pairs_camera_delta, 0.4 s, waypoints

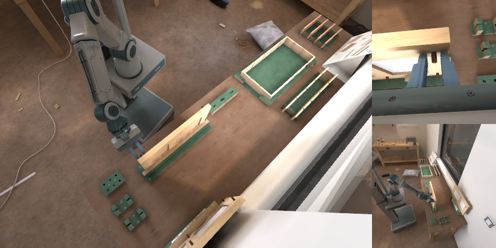R -191 128 810, 41 76 50, -75 59 -30, 19. Base. Camera 1041, 5 -39 -92

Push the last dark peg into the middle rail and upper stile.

position x=-28 y=-26 z=+11 rotation rx=+0.0 ry=-1.0 rz=-0.4 | base forward=+0 left=+0 turn_left=+0.0
